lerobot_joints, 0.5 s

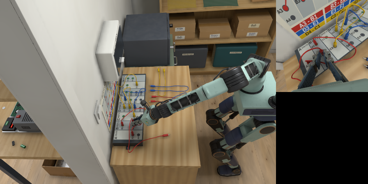R joints -56 58 -42 93 -4 12 65, 686 185 853, 64 -23 -73, -37 -93 -3, 13. Torso joints 328. Base. Camera 506 942 2005, 12 -65 -75, -99 -7 -10
{"j1.pos": -56.3, "j2.pos": 58.3, "j3.pos": -42.2, "j4.pos": 92.7, "j5.pos": -3.6, "j6.pos": 11.6, "j7.pos": 64.8, "grip.pos": 9, "t1.pos": 328.2, "forward.pos": 0.0, "left.pos": 0.0, "turn_left.pos": 0.0}

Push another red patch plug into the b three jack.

{"j1.pos": -56.6, "j2.pos": 60.5, "j3.pos": -42.4, "j4.pos": 92.4, "j5.pos": -2.6, "j6.pos": 10.4, "j7.pos": 66.0, "grip.pos": 0, "t1.pos": 328.1, "forward.pos": 0.0, "left.pos": 0.1, "turn_left.pos": 0.0}
